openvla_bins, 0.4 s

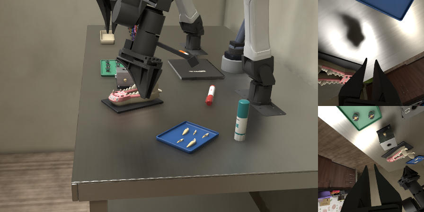R -154 -243 1249, -13 97 -20, 98 10 -16, 15. L -31 -30 967, -30 93 21, -46 5 -89, 17. Camera 425, 4 -92 -39

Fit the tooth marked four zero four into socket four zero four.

128 128 128 128 128 128 49 144 137 113 130 71 128 59
